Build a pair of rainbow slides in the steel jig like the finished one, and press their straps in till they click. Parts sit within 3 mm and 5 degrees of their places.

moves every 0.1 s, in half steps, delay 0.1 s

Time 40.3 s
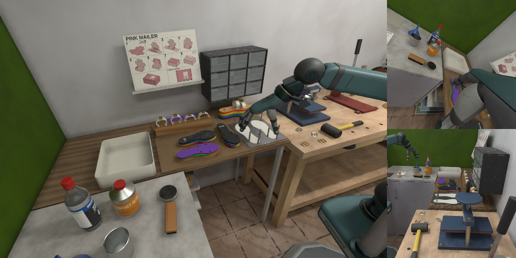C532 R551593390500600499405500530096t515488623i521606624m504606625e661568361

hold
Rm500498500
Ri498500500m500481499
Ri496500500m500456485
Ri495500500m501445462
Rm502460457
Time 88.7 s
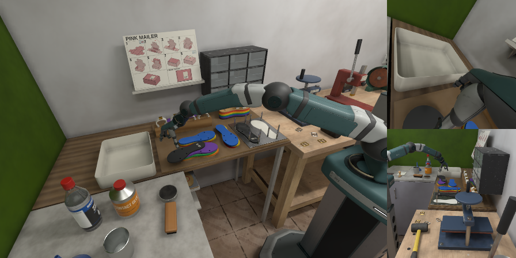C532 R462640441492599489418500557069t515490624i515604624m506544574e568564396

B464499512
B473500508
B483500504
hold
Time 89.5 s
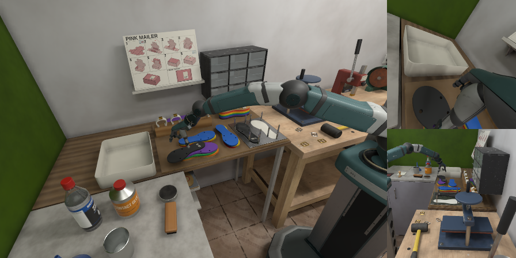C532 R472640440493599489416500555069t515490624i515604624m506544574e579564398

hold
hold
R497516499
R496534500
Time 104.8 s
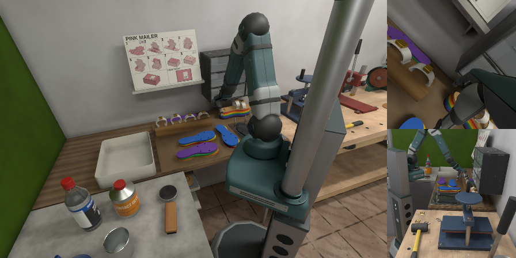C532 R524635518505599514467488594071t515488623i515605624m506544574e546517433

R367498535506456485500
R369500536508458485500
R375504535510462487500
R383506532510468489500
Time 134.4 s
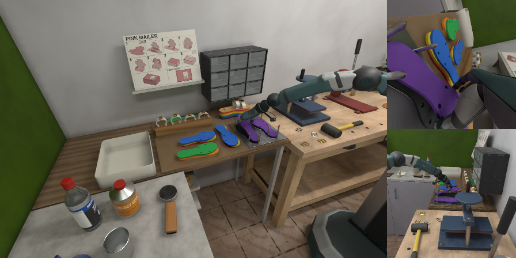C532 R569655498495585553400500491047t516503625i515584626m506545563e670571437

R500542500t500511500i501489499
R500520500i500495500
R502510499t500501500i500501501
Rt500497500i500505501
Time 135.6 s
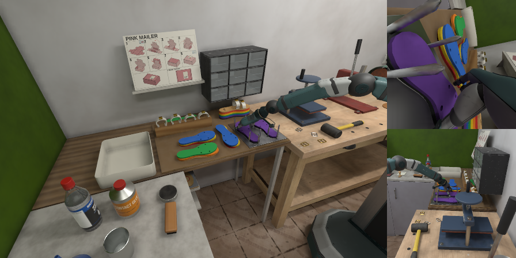C532 R569661498495584553400500490070t516490624i516606624m506543573e669575437

hold
hold
R500498500
hold
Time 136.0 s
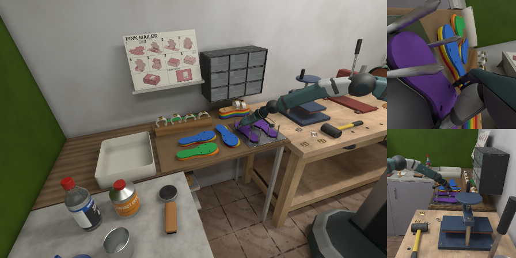C532 R569661498495584553400500490067t516491624i515603625m506543574e669575437

hold
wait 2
R500480500
R502460499t500499500i500501500
R506440494493506500500
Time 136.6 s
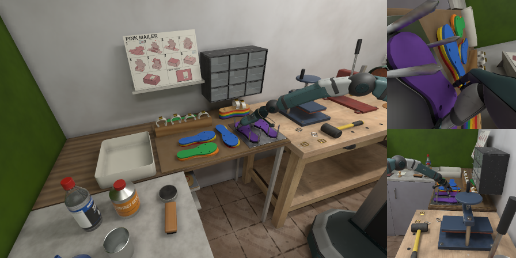C532 R569658498495584553400500490067t516491624i515603625m506543574e670572437

R513434487484512501500
R525442472467528500500
R538458456452544500500
R544468450445554500500
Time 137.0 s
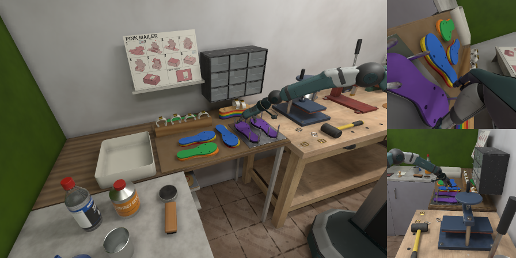C532 R573646493501592538400499505068t516490624i515603625m506543574e673560435

R545474449446558497500
R547480451449560495500
R548482449451562494500
R549484447454564492500
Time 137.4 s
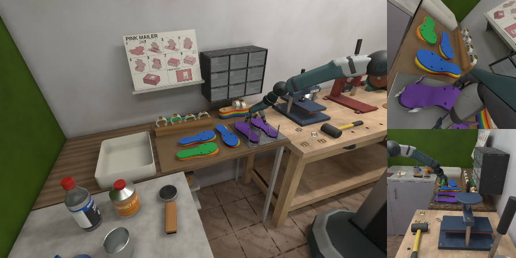C532 R584641481510599498411510545068t516490624i515603625m506543574e677550432

R549486447457566490500
R549488447461568487500
R551490446463568484500
R552494445466570481500
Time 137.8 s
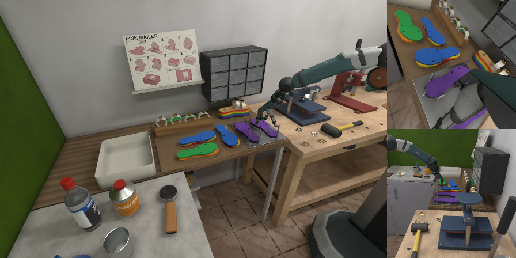C532 R594638468507593463444534575068t516490624i515603625m506543574e681542429

R552496445471570481500
R553498442474570479500
R554500441478572476500
R554502441481572472500
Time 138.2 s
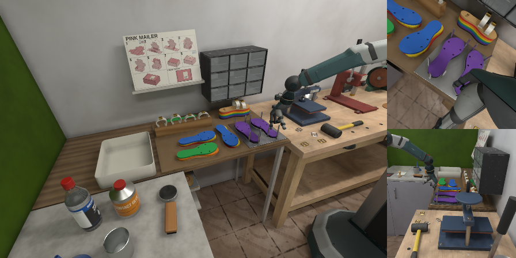C532 R605637455494582444492556583068t516490624i515603625m506543574e684536425

R554502441485572469500
R556504440490570466500
R558506438494570466500
R557508437499568462500
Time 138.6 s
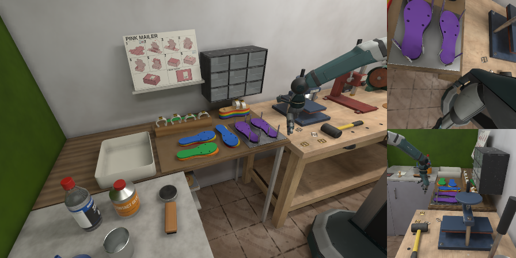C532 R617637442481580443546559566068t516490624i515603625m506543574e686532420

R556506435505566461500
R556508435510566457500
R556508435517564456500
R555510433523560454500
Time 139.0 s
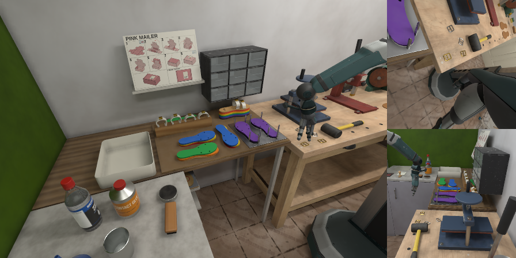C532 R629639429480589458587536535068t516490624i515603625m506543574e685530414

R552510437528554455500
R543510448525542462500
R531508463522528471500
R517506482512514485500
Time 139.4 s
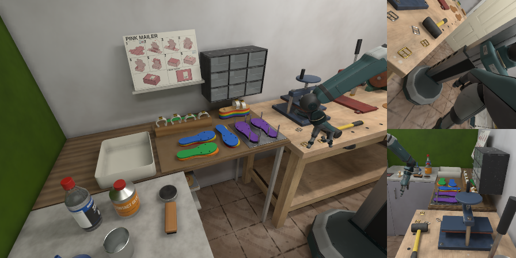C532 R640641418496598481600505505068t516490624i515603625m506543574e681533408

R506504494504504495500
hold
R499500503
hold
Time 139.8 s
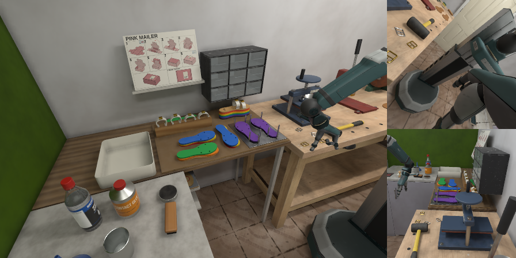C532 R641642417500599485600500501068t516490624i515603625m506543574e681533407

B505500500
R500500500 B514500499
B525500497
B535500496
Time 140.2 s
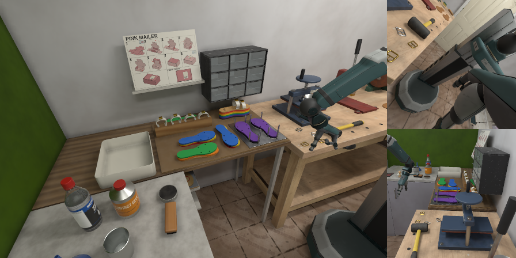C532 R636641415500599484600501501068t516490624i515603625m506543574e675533406

B544500495
B552500494
B558499492
B563499492
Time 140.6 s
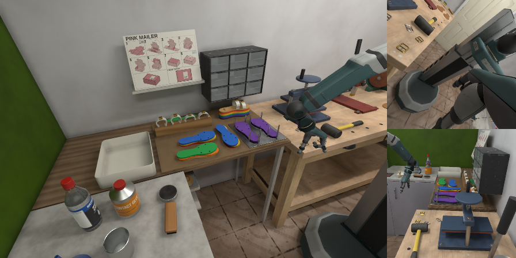C532 R619641411499599484600500499068t516490624i515603625m506543574e655533401

B567499494
B569500495
B569500493
B568499492
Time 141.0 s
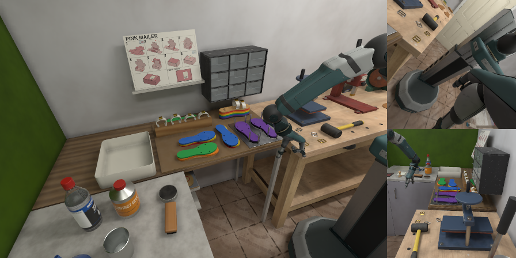C532 R592642405499599484600500497068t516490624i515603625m506543574e628533394

B564499492
B560500495
B554500496
B546500495
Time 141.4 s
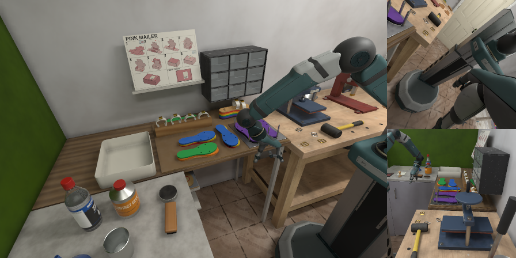C532 R566642400499599484600500495068t516490624i515603625m506543574e603533388

B537500495
B528500497
R503498500500500500500 B519500497
B509500498
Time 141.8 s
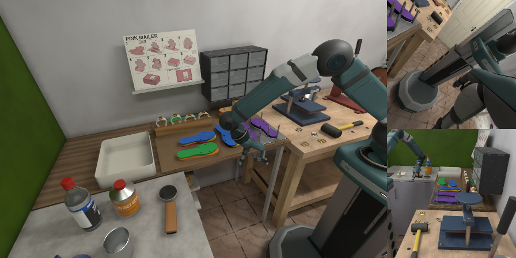C532 R552642398499599485600500494068t516490624i515603625m506543574e590533386

B506500495
B512500486
B523499474
B533499463
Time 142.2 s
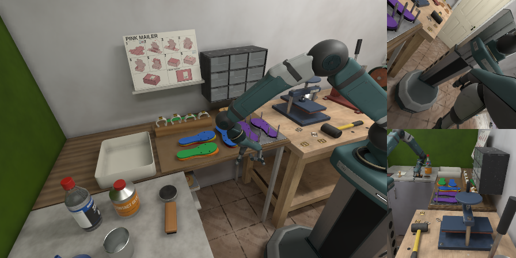C532 R550641400498599485600500491068t516490624i515603625m506543574e586533388

R497502503 B542498454
B550497445
B557497438
B563496433
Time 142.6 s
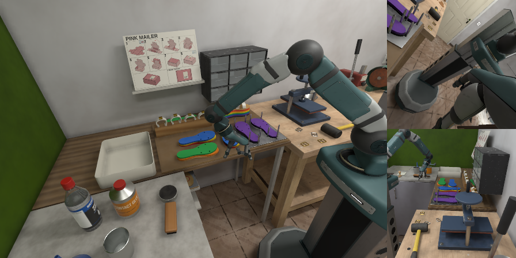C532 R536641414496599485597500476068t516490624i515603625m506543574e569533397

B567496427
R500500503 B568495424
B569495424
R501500503 B568495426
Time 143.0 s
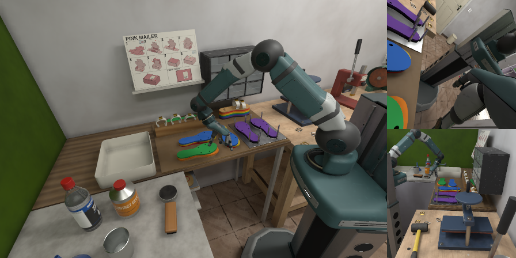C532 R519642437493599486590500456068t516490624i515603625m506543574e548533414

B566495429
B562496432
B557496439
B550497446
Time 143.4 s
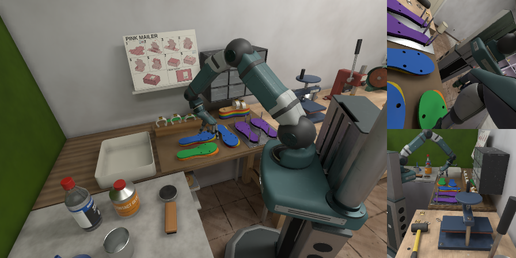C532 R509642463490599488578500438068t516490624i515603625m506543574e532533433

B543498454
R500500498 B534498464
B524499474
B513499486
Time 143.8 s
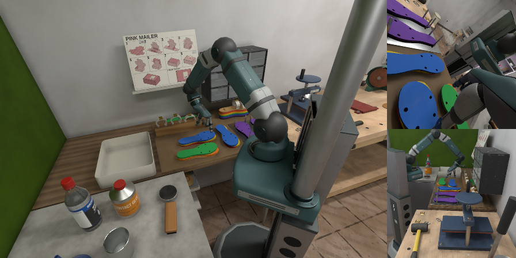C532 R505642480489599489569500428068t516490624i515603625m506543574e525534445

R501498496
hold
hold
hold
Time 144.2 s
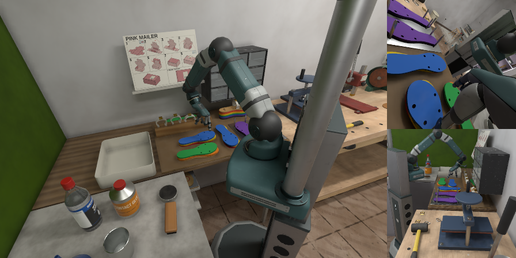C532 R504642481489599489569500427068t516490624i515603625m506543574e524533446

hold
hold
hold
hold
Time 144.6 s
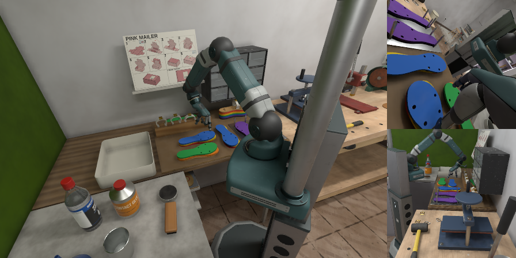C532 R504642481489599489569500427068t516490624i515603625m506543574e524533446

R502520500
R504540501500502500500
R506560503500504498500
R506568503
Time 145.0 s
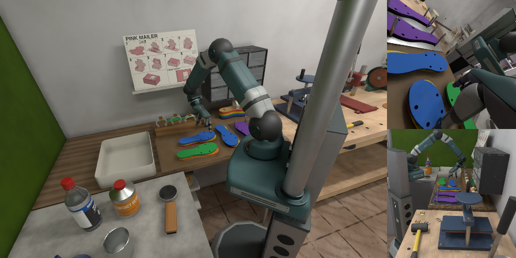C532 R505647481489599490568500427068t516490624i515603625m506543574e523537449

R506560501
R502544500
R500526500
R500514500502500500500
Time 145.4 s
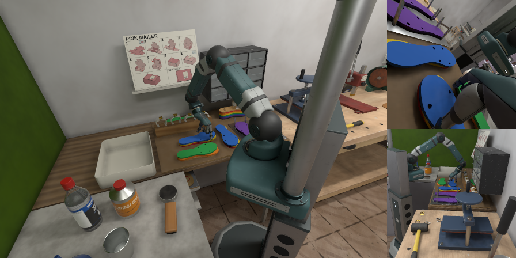C532 R506659481489599489567499426068t516490624i515603625m506543574e521543453

R500506500
hold
R500500500
Rt500506501i500494501
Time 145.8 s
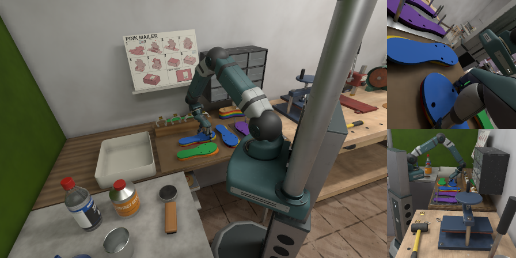C532 R506660482489599490567500426068t516490624i515603625m506543574e521543453

Ri500494501
R500500500i500497500
Rt500503502i500501500
Rt500508503i500498501m500500498
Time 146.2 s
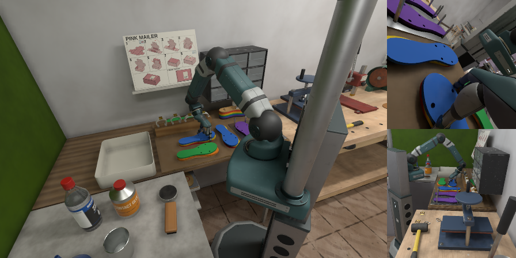C532 R506660481489599490567500426064t515492624i515598626m506543574e521543453

Rt500512503i500493501m500500497
Rt500506502i500496501m500500497
R500498498m500500497
R500496500m500500497
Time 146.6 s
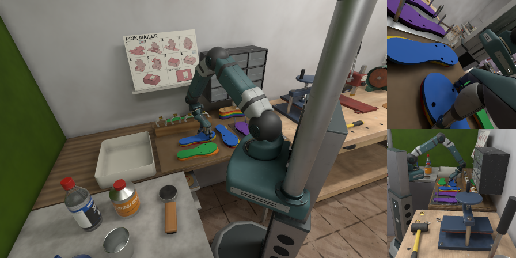C532 R506660482489599490567500426062t515494625i515599626m507543570e521543453

R500496500i500495501m500500497
Rm500501498
hold
Rt500506501i500494501m500501498
R500498500
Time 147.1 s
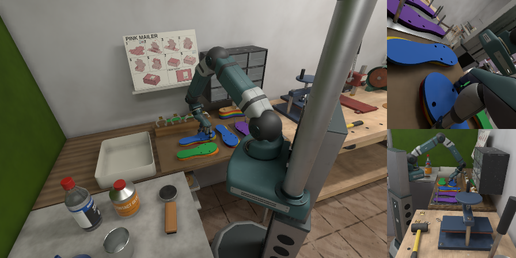C532 R506659482489599490567500426061t515495625i515597626m506544567e521543453

R500482500t500506501m500500498
R500464500t500507501i500494501
R500448500t500508501i500493501m500500499
R506442501500498502500t500509501i501492501m500500499
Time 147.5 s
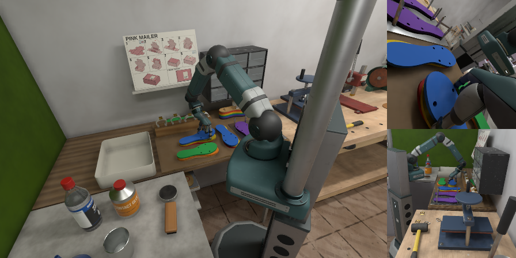C532 R506654482489599490567500426058t515497625i515596626m507544565e522539450

R539440509505492519500m500501498
R576442517510484536500i501492501
R606446520516476547500t500508501i500492501
R614452523522468546500
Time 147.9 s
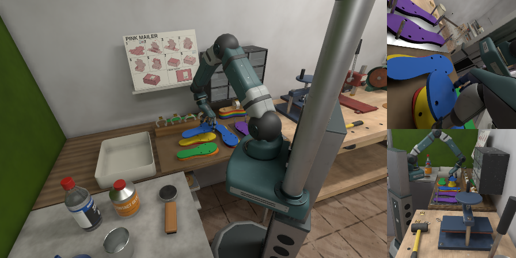C532 R519640485467594495572521434056t515498625i516594626m507545563e537525442

R614456523529466542500
R612458523535464534500
R611458525538460525500
R609460527542456517500
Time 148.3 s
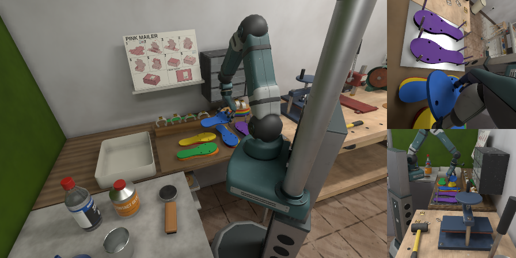C532 R541632490446584503576551459055t515499625i515593626m507545563e555514428

R609460529543454507500
R609462527545452498500
R613462527545450487500
R615464528542450479500
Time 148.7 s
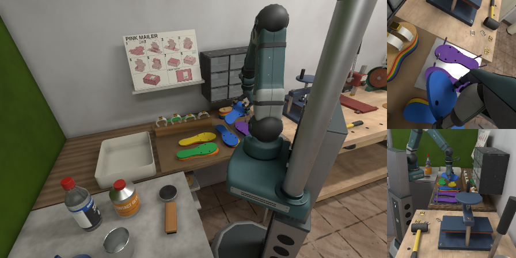C532 R564623496441580508581559505055t515499625i515593627m507545563e562509416

R615468530540448468500
R613474527539450460500
R607482524536454455500
R596492520532460453500
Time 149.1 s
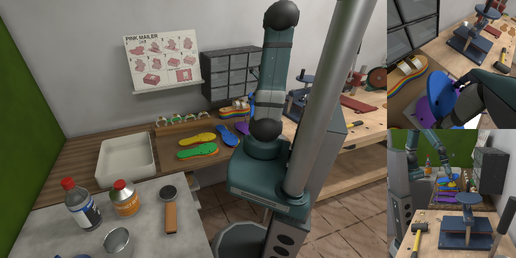C532 R588617502457589514581531549054t515500625i515592627m507545563e565508412

R575504515525470458500t501507501i500493501
R551510509520482469500
R526508504511492484500
hold
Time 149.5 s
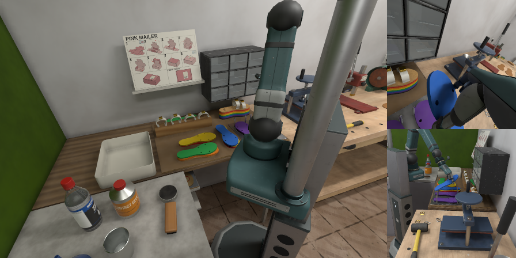C532 R602618505478595523574501567054t515500626i515592627m507545563e567509413

hold
hold
R500506502498500500500
R499512504498498498500
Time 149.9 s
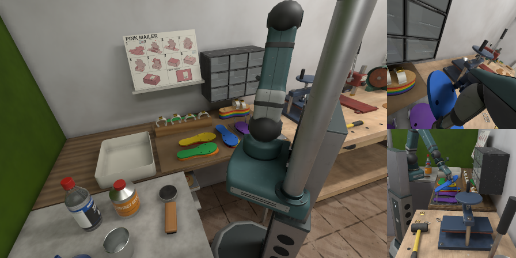C532 R603619505479595523574500567053t516500626i515592627m507545563e567509413

R497518504498496498500
R497522504498496498500
R498528502
R500536500
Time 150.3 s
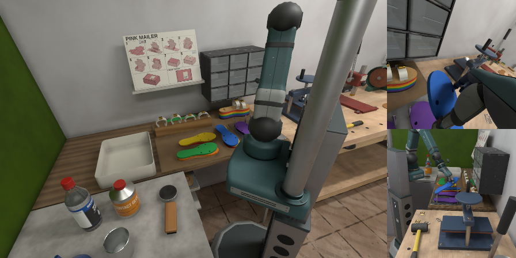C532 R602623506480596521572500569053t516500626i515591627m507545563e569510417

R500548500
R500558500
R500554500
R500546502500502502500
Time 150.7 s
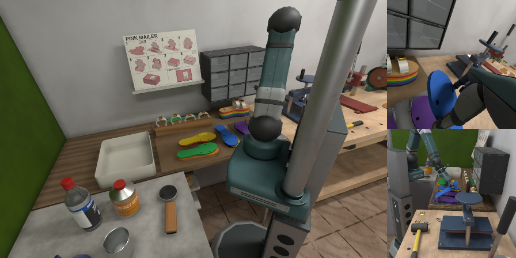C532 R602634506480596521572500569053t516500626i515591627m507545563e572514425

R497546508503504505500
R494554513507506505500
R492560513509508506500
R492562511507508505500
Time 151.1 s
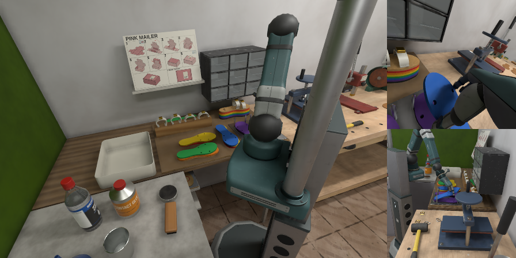C532 R601646508477594526575500566053t516500626i515591627m507545563e576520435

R495564507
R497560504502502502500
R500542500
R500522498t500505500i500496500
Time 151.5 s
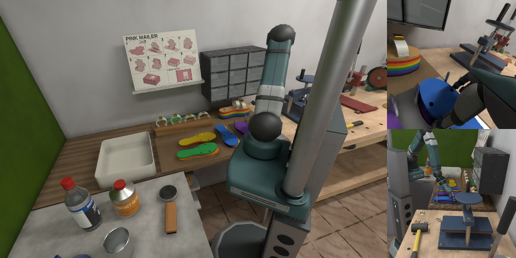C532 R600658509476593528577500564053t516501626i515591627m507545563e580528444

Rt500502500i500499500
Rt500499500i500501500
Rt499496500i500503500
Rt499495500i500504500
